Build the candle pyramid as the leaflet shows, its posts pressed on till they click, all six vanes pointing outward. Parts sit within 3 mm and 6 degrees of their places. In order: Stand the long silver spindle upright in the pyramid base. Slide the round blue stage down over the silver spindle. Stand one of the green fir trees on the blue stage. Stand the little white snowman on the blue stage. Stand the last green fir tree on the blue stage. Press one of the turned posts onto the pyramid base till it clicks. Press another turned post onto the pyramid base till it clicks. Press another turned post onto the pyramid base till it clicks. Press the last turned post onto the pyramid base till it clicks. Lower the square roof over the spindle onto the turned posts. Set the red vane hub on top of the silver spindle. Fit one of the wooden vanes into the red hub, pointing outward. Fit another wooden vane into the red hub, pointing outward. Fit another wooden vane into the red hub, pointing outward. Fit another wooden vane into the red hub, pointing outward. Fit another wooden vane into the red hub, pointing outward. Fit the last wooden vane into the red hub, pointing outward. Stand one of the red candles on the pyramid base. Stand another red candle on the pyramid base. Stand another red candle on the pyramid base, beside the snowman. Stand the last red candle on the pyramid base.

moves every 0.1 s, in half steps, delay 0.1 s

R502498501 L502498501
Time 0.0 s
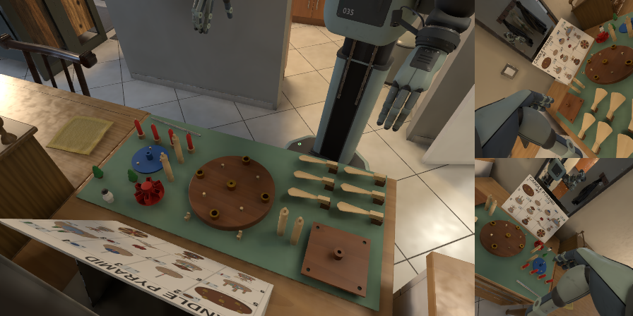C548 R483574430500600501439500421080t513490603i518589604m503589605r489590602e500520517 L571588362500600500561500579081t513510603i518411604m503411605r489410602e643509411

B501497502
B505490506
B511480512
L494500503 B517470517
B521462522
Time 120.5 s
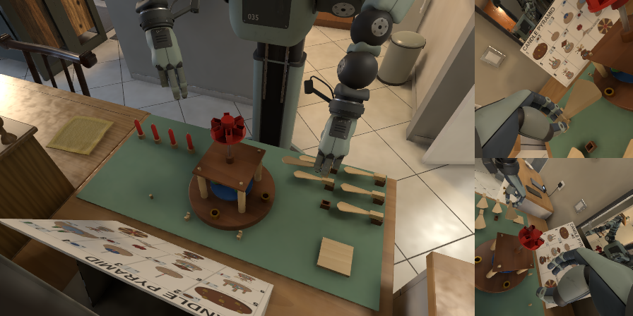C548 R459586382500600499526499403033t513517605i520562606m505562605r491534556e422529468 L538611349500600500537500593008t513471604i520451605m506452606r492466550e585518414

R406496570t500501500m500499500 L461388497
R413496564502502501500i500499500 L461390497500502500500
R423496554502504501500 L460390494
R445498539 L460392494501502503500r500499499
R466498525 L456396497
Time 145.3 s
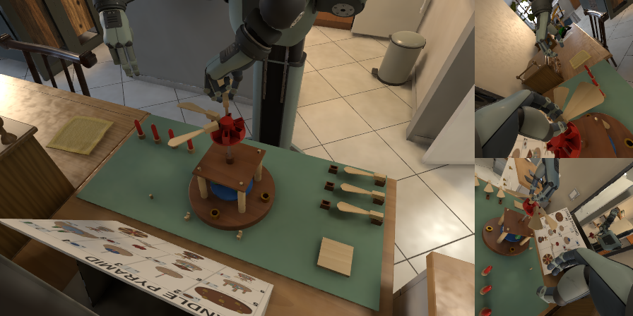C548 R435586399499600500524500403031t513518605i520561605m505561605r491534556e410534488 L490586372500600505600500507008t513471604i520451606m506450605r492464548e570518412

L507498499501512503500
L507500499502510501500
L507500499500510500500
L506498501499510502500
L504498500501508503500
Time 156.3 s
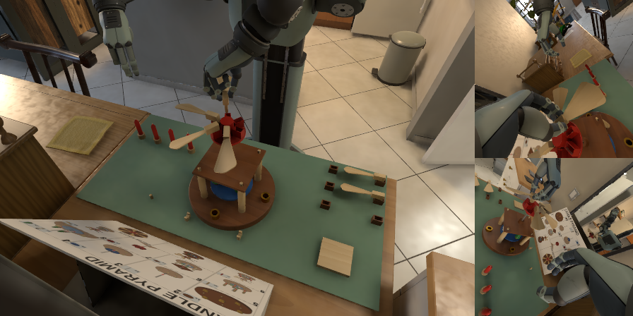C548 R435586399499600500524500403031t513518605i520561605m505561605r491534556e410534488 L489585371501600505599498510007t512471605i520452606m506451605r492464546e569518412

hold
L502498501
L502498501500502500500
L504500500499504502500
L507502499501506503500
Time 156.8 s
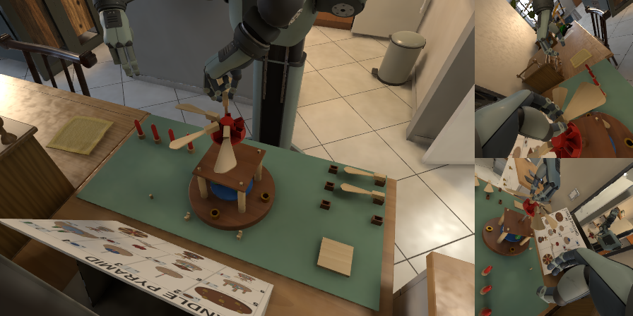C548 R435586399499600500524500403031t513518605i520561605m505561605r491534556e410534488 L489585371501600505600499509007t512471605i520452606m506451605r492464546e570518412

L507502499502506501500
L507502499502506501500
L506502501501506503500
L504504500501504503500
L504506502
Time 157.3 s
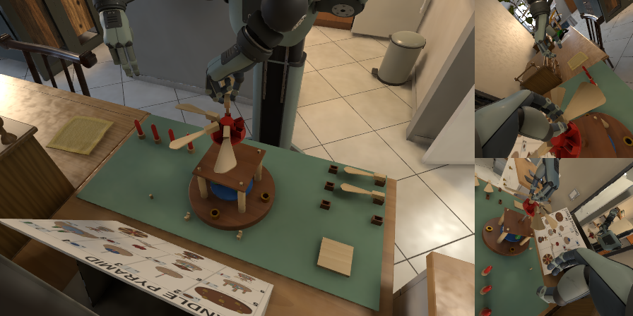C548 R435586399499600500524500403031t513518605i520561605m505561605r491534556e410534488 L490586371499600506600500504007t512471605i520452606m506451605r492464546e570520411

L502508501
L502510501
L501510503
L503510504
L504510502
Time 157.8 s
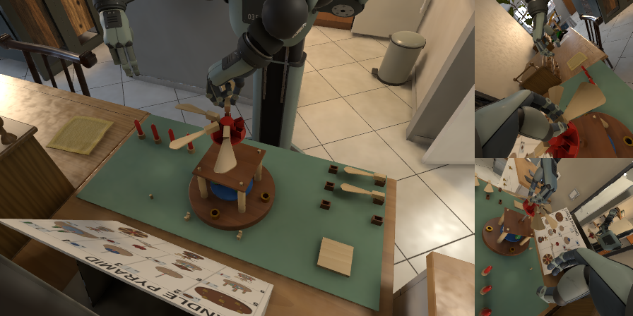C548 R435586399499600500524500403031t513518605i520561605m505561605r491534556e410534488 L490589371499600506600501504007t512471605i520452606m506451605r492464546e570521410

L504510502
L502510501
L502508501
L501506503
L503508504t503487496
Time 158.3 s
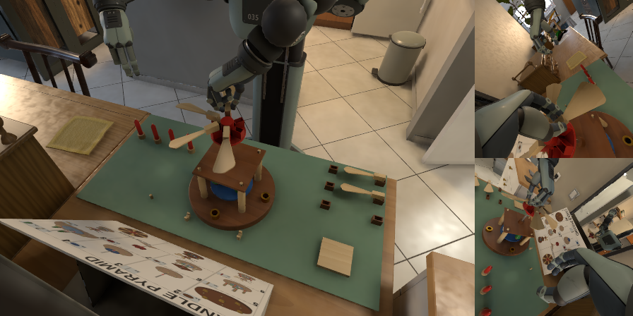C548 R435586399499600500524500403031t513518605i520561605m505561605r491534556e410534488 L490592371499600506600501504007t512471605i520452606m506451605r492464546e570522409

hold
hold
hold
hold
hold
L500500500500488500500t501493498i499504499m500503499
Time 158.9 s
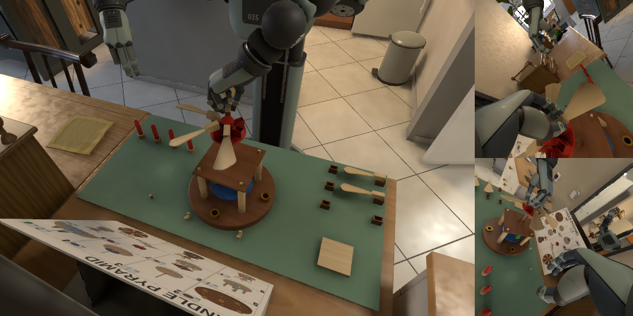C548 R435586399499600500524500403031t513518605i520561605m505561605r491534556e410534488 L490592371499600506600501504007t513471605i520452606m506451605r492464546e570522409

L496500500500476500500t499500500i500501500m500501500e500500500
L491500500500462500500t500501500i500499500m500499500
L488502498500450500500
L486500497500446500500t501500500i500498500m500499500
L487498495500446500500t500501500m500499500
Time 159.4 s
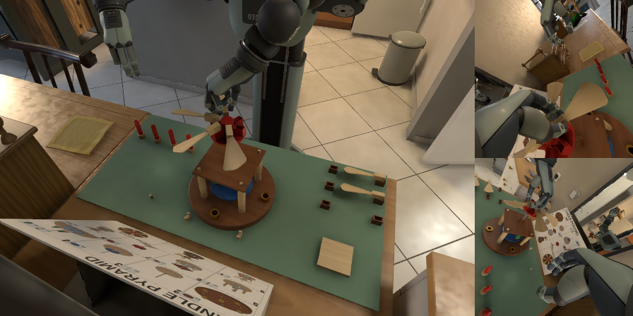C548 R435586399499600500524500403031t513518605i520561605m505561605r491534556e410534488 L488593370497600506593500536011t512474605i520451606m506450605r492464546e568519412

L486498492500444500500t500505500i500495500m500495500
L489498492497444501500i500494500m500494500r500501504
L490498490497446501500t500502499i500496499m500496500r500502506
L491498491500446500500r500502506
L494498490500450500500r500501505
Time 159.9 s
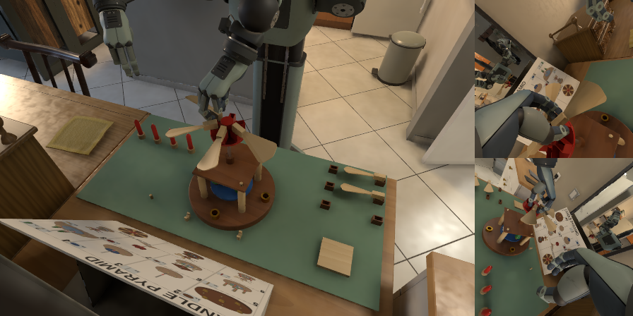C548 R435586399499600500524500403031t513518605i520561605m505561605r491534556e410534488 L484593367495600504563501578020t513477605i520445605m506444605r492466551e558516417

L494498490500456500500
L497498494500468500500r500500502
L500496496500480500500
L503476499500490500500r500500501
L512456499
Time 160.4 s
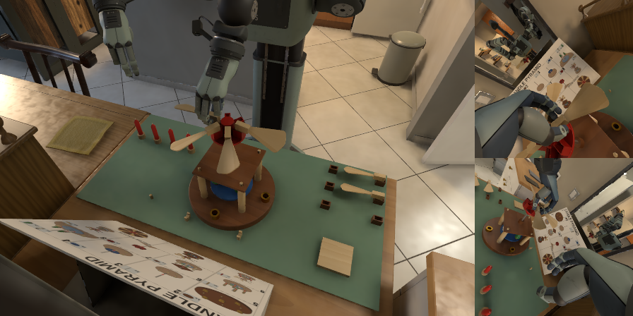C548 R435586399499600500524500403031t513518605i520561605m505561605r491534556e410534488 L482592365494600502536500593019t513477604i520445605m506444605r492466555e550515420

L547456498498500499500
L585472494i500499500
L610488489e589486496
L616498487501500498500e594492494
L619502487499502497500
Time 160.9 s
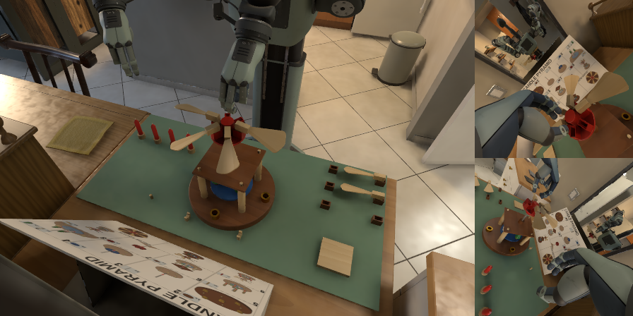C548 R435586399499600500524500403031t513518605i520561605m505561605r491534556e410533488 L501584363494600501535501594020t513477604i520444605m506444605r492466555e570510422

L615504489499502497500t500501500m500499500
L614512491
L610524489499500497500
L606544489
L596562490
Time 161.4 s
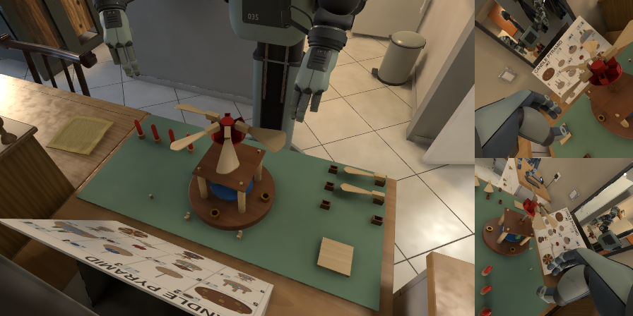C548 R435586399499600500524500403031t513518605i520561605m505561605r491534556e409534488 L532589359496600500536501593021t513478604i520444605m506444605r492466555e594513423

L586576492501502498500
L579584493
L576586493499500497500
L577586496e552558483
L575584495499500497500e553562486
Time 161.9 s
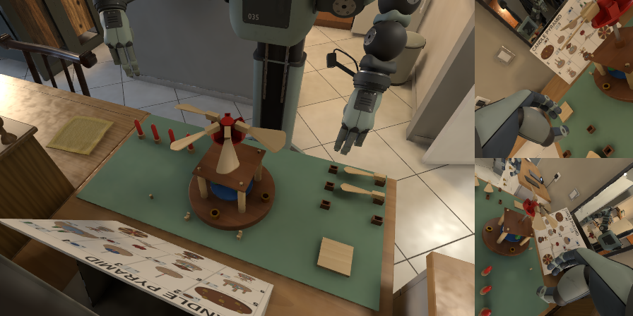C548 R436586399499600500524500403031t513518605i520561605m505561605r491534556e409534488 L555611356498600501537500593021t513478604i520444605m506443605r492466555e610526419

L576586493e547562489
L577586492
L576586493498500499500
L566574495
L558566497
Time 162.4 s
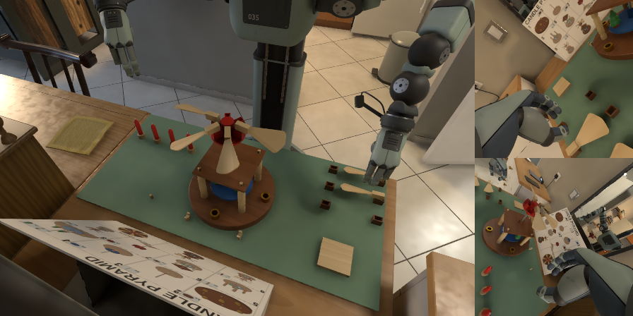C548 R436586399499600500524500403031t513518605i520561605m505561605r491534556e410534488 L575635353499600500537500593021t513478604i520444605m506443605r492466555e622543418

L537550499
L518536501501502498500
L504516502
L499502502
hold
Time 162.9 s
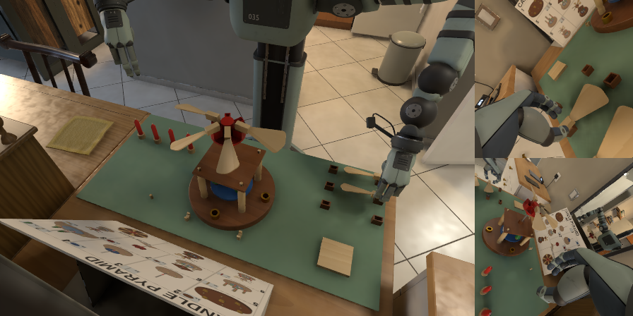C548 R436586399499600500524500403031t513518605i520561605m505561605r491534556e410534488 L582645353500600500538500593021t513478604i520444605m506443605r492466555e623548417

hold
L500508504498498499500
L499516506t500499500i500501500m500502500
L497518505497498501500t500496500i500504500m500505500
L498514504
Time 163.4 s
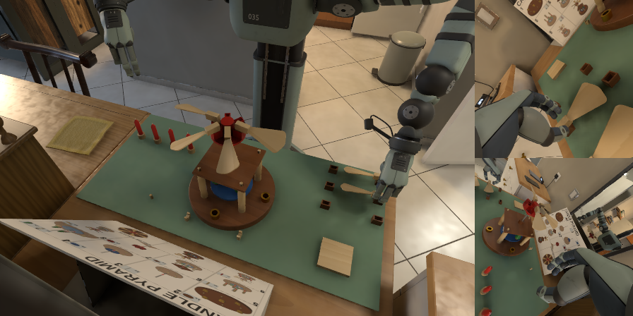C548 R436586399499600500524500403031t513518605i520561605m505561605r491534556e410534488 L582648353500600500537500593020t513477604i520445605m506444605r492466555e623550416

Lt500496500i500504500m500505500
Lt500497500i500504500m500505500
Lt500497500i500504500m500505500
Lt500497500i500504500m500506500
Lt500501500i500505500m499500499
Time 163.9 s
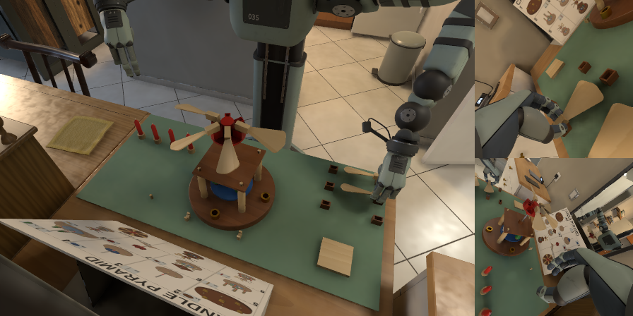C548 R436586399499600500524500403031t513518605i520561605m505561605r491534556e410534488 L582649353500600499536501593010t513473604i520451605m506451606r492466555e623550415

Lt500497500i500501500m499502499
Lt501492498i499501499m499504498r500500499
Lt501487496i499503498m500506498r500500497
L499494502i499504498
L499474502t501488496i499506498m500507497
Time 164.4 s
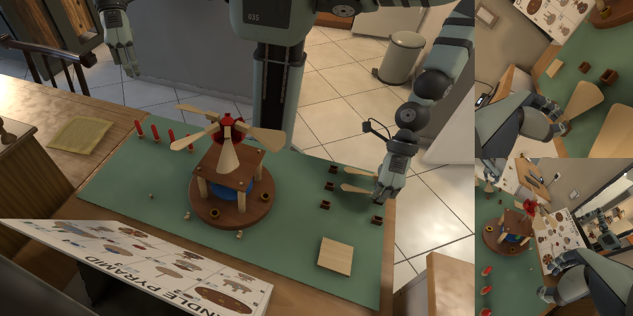C548 R436586399499600500524500403031t513518605i520561605m505561605r491534556e410534488 L582649353500600499536501593008t513472604i520451605m505452606r492466554e623550415

L495448504r500500498e507476517
L486424509500504500500r500500498e505462525
L471416516500510500500r500500498e497450526
L444416529501520498500e486448517
L419424540503528499500r500500498
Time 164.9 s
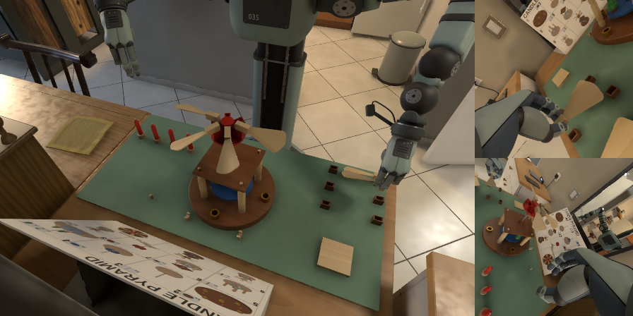C548 R436586399499600500524500403031t513518605i520561605m505561605r491534556e410534488 L577632355500600499541501591008t513472604i520452605m506452606r492466551e623539422

L410428545502532501500
L411430543502534501500
L410430545502534501500r500499498
L408430544502534501500
L407430538504534502500
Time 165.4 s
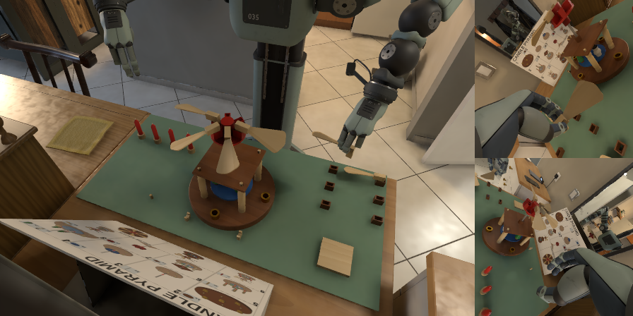C548 R436586399499600500524500403031t513518605i520561605m505561605r491534556e410534488 L553613367500600500567500574008t513472604i520452605m506452606r492466548e614526424

L403434532504534502500
L400440521502534501500r500499499
L391444512502536501500
L390450502502536501500
L389454495502536501500
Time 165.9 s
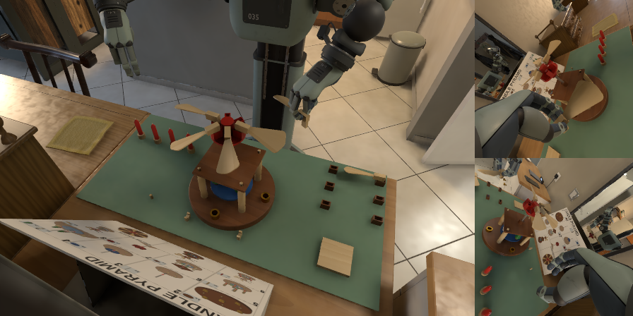C548 R436586399499600500524500403031t513518605i520561605m505561605r491534556e410533488 L525596373500600503588499548008t513472604i520452605m506452606r492464547e596516420

L387454494502536501500
L390456493502534501500
L399458493501532503500
L412466495501530503500
L445490497501518503500
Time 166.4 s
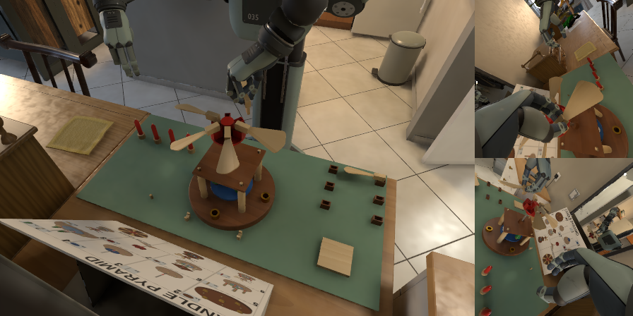C548 R435586399499600500524500403031t513518605i520561605m505561605r491534556e410533488 L495585371501600504599498517008t513472604i520452605m506452606r492464547e573517413

L475510500502508501500
L496512500
L504504500499500502500
hold
L504498502
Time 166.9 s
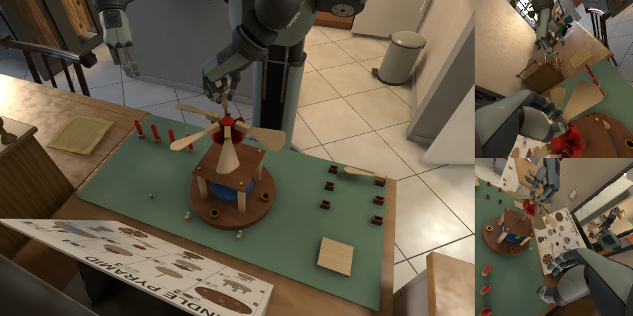C548 R435586399499600500524500403031t513518605i520561605m505561605r491534556e410534488 L489586371501600505599499510008t513472604i520452605m506452606r492464547e570519411

hold
hold
L504500502
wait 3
L504500500500502500500
L504500500499504502500
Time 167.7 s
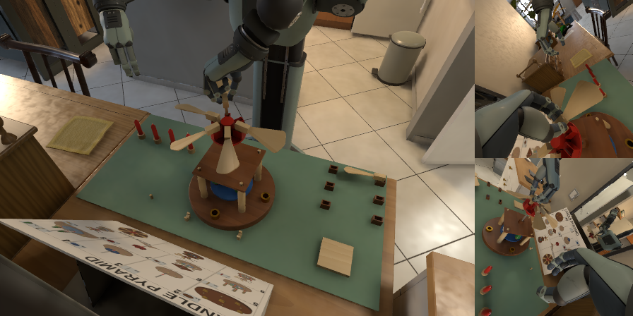C548 R435586399499600500524500403031t513518605i520561605m505561605r491534556e409534488 L489586371501600505599499510008t513472604i520452605m506452606r492464547e570519411

L506498501498506504500
L508498502498508504500
L506498501498510504500
L505500503500510504500
L505500503500508504500
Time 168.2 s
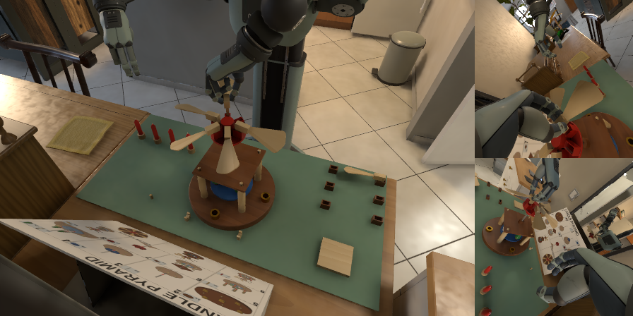C548 R435586399499600500524500403031t513518605i520561605m505561605r491534556e409534488 L490586371498600504600502503008t513472604i520452605m506452606r492464547e572520410

L504500502499506502500
L504502500
L504506502
L503508504
L501508503
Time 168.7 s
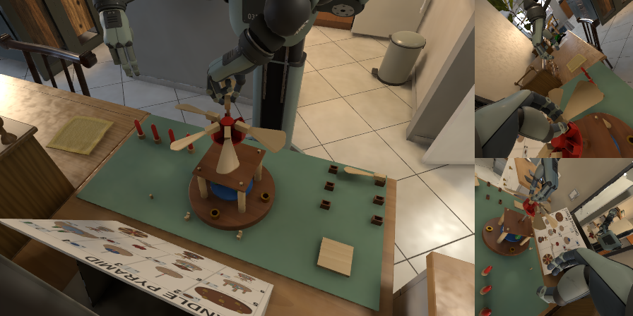C548 R435586399499600500524500403031t513518605i520561605m505561605r491534556e409534488 L490587371497600503600503499008t513472604i520452605m506452606r492464547e572521410

L502510501
L502510501
L504510502
L504508502
L504508502
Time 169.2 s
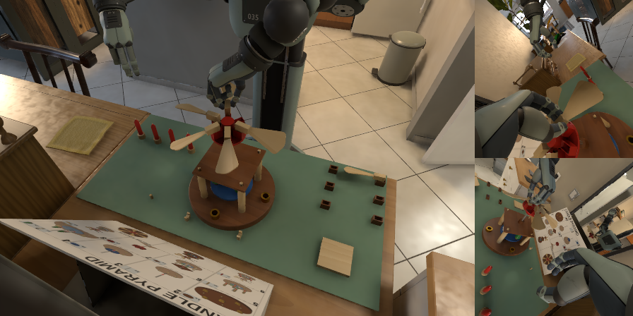C548 R435586399499600500524500403031t513518605i520561605m505561605r491534556e409534488 L490590371497600504600503500008t513472604i520452605m506452606r492464547e572522409

L502508501
L502508501e501512489
L502508501t500489497e503512490
L504506502e498508495
hold
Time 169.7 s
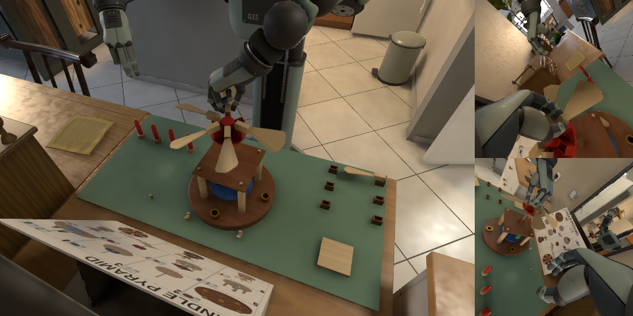C548 R435586399499600500524500403031t513518605i520561605m505561605r491534556e409534488 L490592371497600504600503499008t513472604i520452605m506452606r492464547e572523407

hold
L502502501
hold
L500502500500494500500t500494498i500502499m499503498
L497502501500484500500t499500500i500501500m500500501
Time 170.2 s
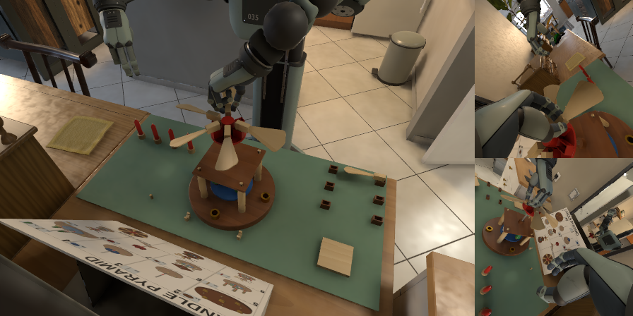C548 R435586399499600500524500403031t513518605i520561605m505561605r491534556e410534488 L490593371497600503600503501008t513472604i520452605m506452606r492464547e572523408

L494500499500470500500t500501500i500499500m500499500
L489500499500456500500
L488500498499448502500t500501500i500498500m500499499
L486498497499446502500m500499500
L487498495500446500500t500505500i500495500m500495500
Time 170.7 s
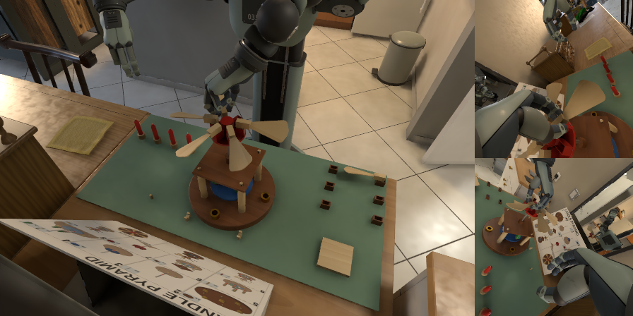C548 R435586399499600500524500403031t513518605i520561605m505561605r491534556e410534488 L487593370495600502591503541012t512474605i520450605m506450606r492464547e570519411

L488496493500446500500t500504500m500494500r500501504
L489498492500446500500t500502500i500496500r500501505
L490498490500446500500t500499500m499498500r500500506
L491498491500448500500r500501505
L496498491498454499500r500501504
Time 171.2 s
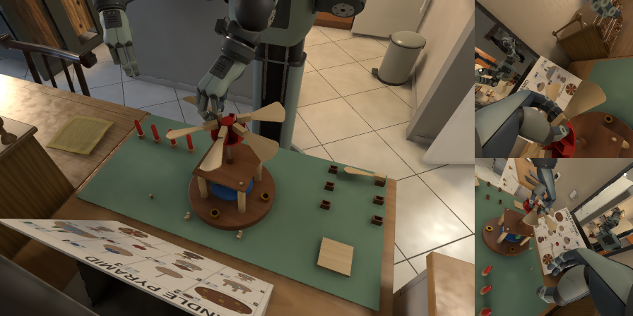C548 R435586399499600500524500403031t513518605i520561605m505561605r491534556e410534488 L483593367495600500559503580020t512477605i520445605m505445606r492465553e558516416

L498498492497462501500
L498498495499474502500
L501486498500486500500
L504462500
L529454502500498500500
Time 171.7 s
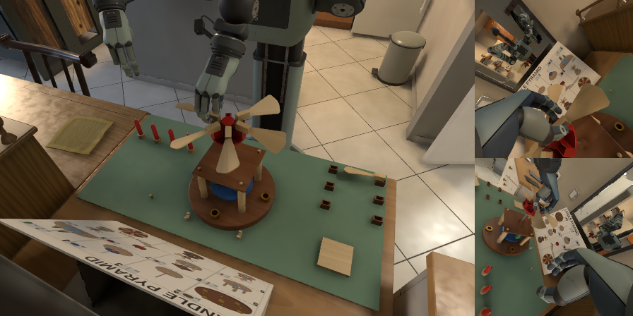C548 R435586399499600500524500403031t513518605i520561605m505561605r491534556e410534488 L482589365495600499541503591019t512476605i520445605m505445606r492466555e552515420

L571464504
L605482504501500498500t500501500i500499500e589482500
L621494504501500498500
L623502503m500499500
L621504504501498498500
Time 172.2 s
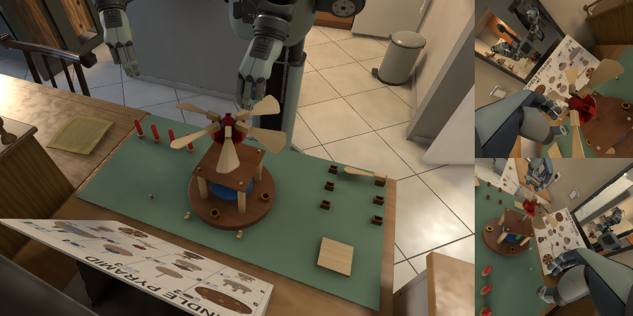C548 R436586399499600500524500403031t513518605i520561605m505561605r491534556e410534488 L508585365495600499540503592020t512477605i520444605m505445606r492466555e576510422

L620508505
L617516506
L614534504501500498500
L607552503502498496500
L596568504
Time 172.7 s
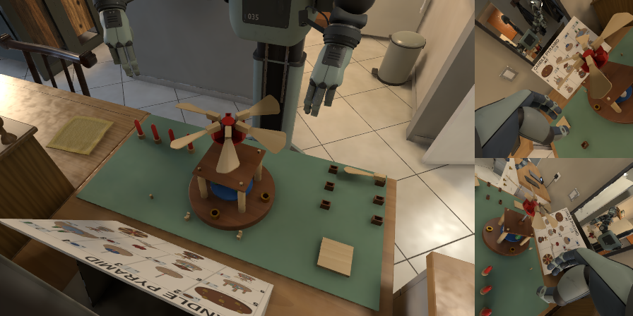C548 R436586399499600500524500403031t513518605i520561605m505561605r491534556e410534488 L540592366497600499539502592021t512477605i520444605m505444606r492466555e603515427

L587582504e574558490
L580586504e569566490
L581586505501498498500e566568495
L581586505
L581586505
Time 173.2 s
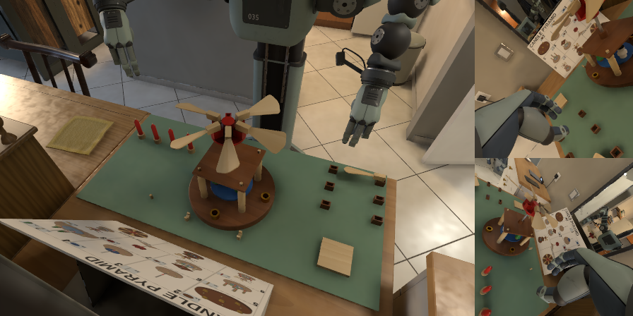C548 R436586399499600500524500403031t513518605i520561605m505561605r491534556e409533488 L563616367498600500538501592021t512477605i520444605m505444606r492466555e623534426

L580586504
L578586503499500497500e529542513
L575584504e500502500
L571574504501498498500e488490489
L554560506501498498500e485496481
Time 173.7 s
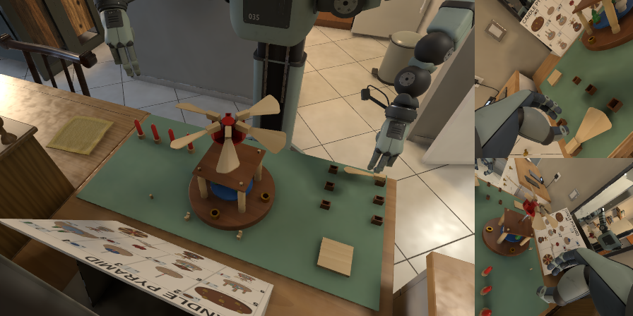C548 R436586399499600500524500403031t513518605i520561605m505561605r491534556e410534488 L584639367499600500537500593021t512477605i520444605m505444606r492466555e630543428

L529544504e487504477
L512526502e490506481
Le496504491
hold
L498498504
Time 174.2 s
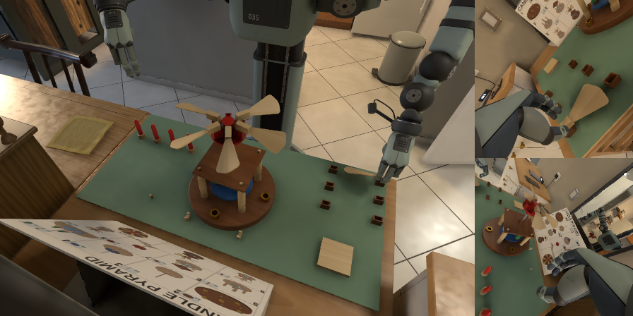C548 R436586399499600500524500403031t513518605i520561605m505561605r491534556e410534488 L588646367499600500537500593021t512477605i520444605m505444606r492466555e628543425

hold
L501502503
L500510504498498499500e494504490
L500516504t500495500i500503500m500504500e491504484
L499514506t500494500i500505500m500506500e493502487
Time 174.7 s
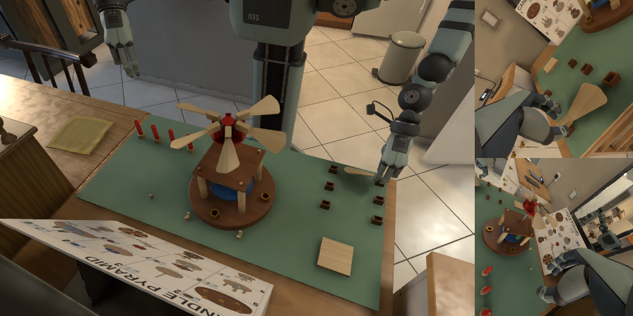C548 R436586399499600500524500403031t513518605i520561605m505561605r491534556e410534488 L588648367500600500536500593020t512477605i520445605m505444606r492466555e627544423

L500508504t500494500e494502490
Lt500494500i500505500m500506500
Lt500494500i500505500m500506500
L501498503t500500499i500505500m500501499
Lt501495498i499501499m500503498
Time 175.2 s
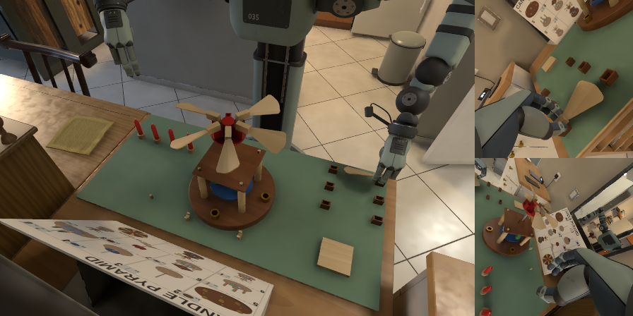C548 R436586399499600500524500403031t513518605i520561605m505561605r491534556e410534488 L588649368500600499536501593009t512472606i521451606m505451607r492466555e626544422

Lt501489496i499502498m500504497r500500499
Lt502485495i499503498m500506497r500500497
Li499505498
Lt501487496
Lm499507497r500500498
Lr500500498
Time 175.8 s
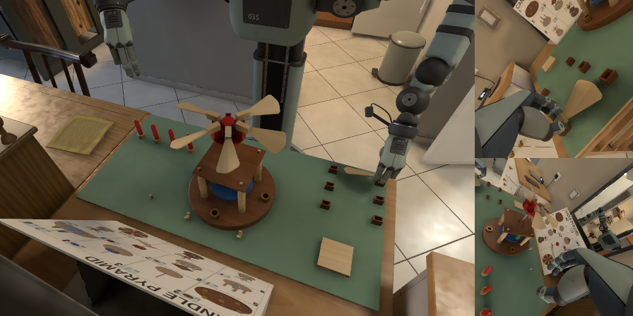C548 R436586399499600500524500403031t513518605i520561605m505561605r491534556e410534488 L588649368500600500536500593008t513470605i520450605m505451605r492466552e626544422

L496498503
Lr500500498
hold
hold
R503518506495492502500t500501500m500499500 L499472502r500499498e479462498
R508540511488484505500 L498444504e453428495
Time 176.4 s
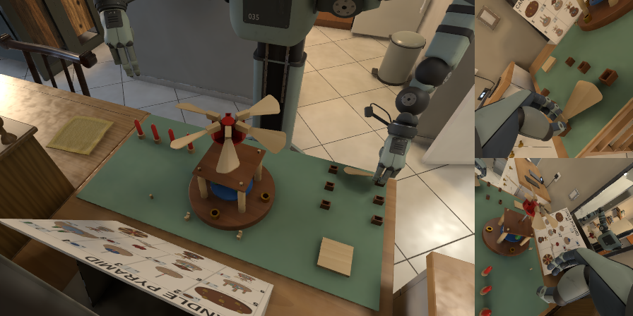C548 R436586399499600499525500403031t513518605i520561605m505561605r491534556e409535489 L588649368500600500536500593008t512470605i520450605m505450605r492466549e624541422

R509564516482474508500i500499500 L486422506498504499500e431408497
R514584521475466512500t500501500m500499500 L467414510498508499500e411402500
R516594520473462513500 L441416516500516500500r499499499e400410505
R519596519473462513500t500501500i500499500m500499500 L418422522502522501500e414428517
R519596519473462513500 L408426523502526501500
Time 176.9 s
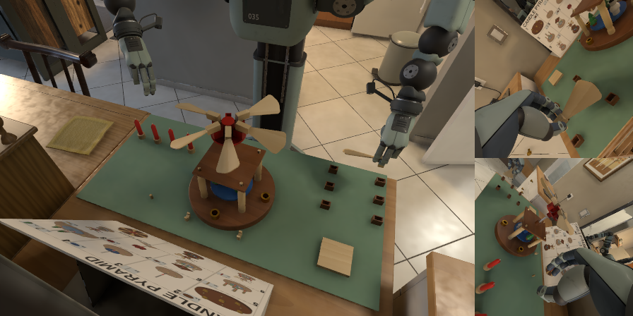C548 R440607402492597479552486416028t513519605i520560605m505560605r491534556e401550495 L578628370500600499545501589008t512470605i520450605m505451605r491465547e602517424

R521594520473460513500t500501500i500499500m500499500 L408426523502528501500
R517584518475466512500 L408426523502526501500
R515572515479472509500 L407424525502526501500
R509552509486482504500 L408426523502526501500
R504532505495492502500 L409428521501526503500
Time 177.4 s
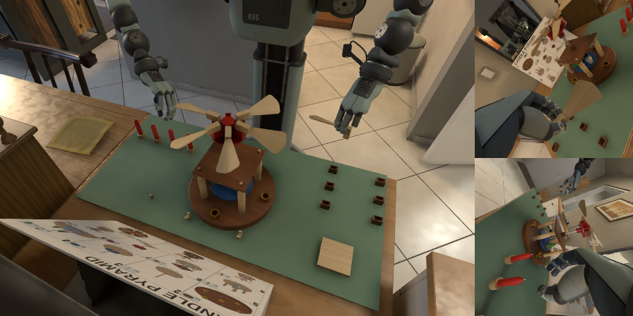C548 R444630406493590456576477440026t513520605i520559605m505559605r491534556e399563497 L552607377500600501566500575008t512470605i520450605m505451605r491464547e587504436

R504516502 L407424520501526503500e408468544
Re498508499 L409424521499526502500e356472552
L405426524500528500500e350490551
L404426526502528501500e374508544
L407432525501528503500e405516533
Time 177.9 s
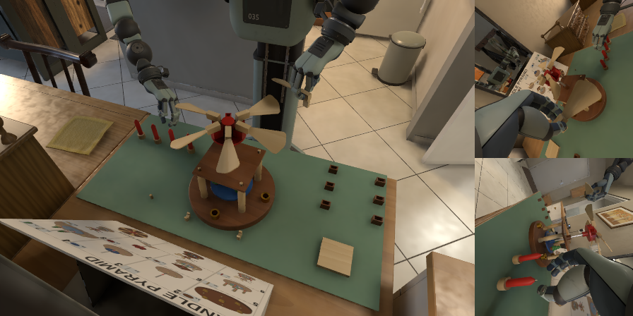C548 R444633406494589455578476442026t513520605i520559605m505559605r491534556e398564497 L526587383500600501583499556008t512470605i520450605m505451605r491464547e555500450

L406438527501528503500e431516522
L399456532502530501500e464510508
R502498501 L396478528502532501500e501502480
L410502490503536504500e512512427
L429520446503538504500e502534383
